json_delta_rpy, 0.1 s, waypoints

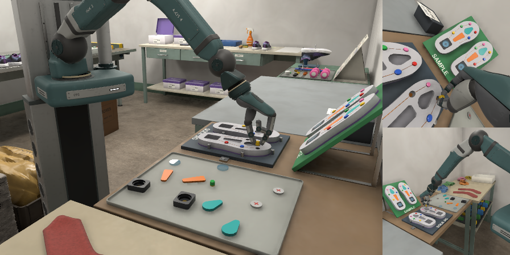R 641 304 56, 8 -10 -99, 80 59 0, 2, tips 15 33 124, 16 56 125, 7 44 66. Camera 1171 -352 388, -74 58 -34, 62 79 0

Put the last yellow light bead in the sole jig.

{"arm": {"position": {"x": 0.0, "y": 0.3, "z": -5.1}, "rotation": {"roll": 0.0, "pitch": 0.0, "yaw": -0.1}, "grip": 0.00, "thumb": {"thumb_x": 0.6, "thumb_y": 5.4, "thumb_z": -1.5}, "index": {"index_x": 0.7, "index_y": -4.8, "index_z": -1.5}, "middle": {"middle_x": -0.1, "middle_y": -0.1, "middle_z": -0.2}}}
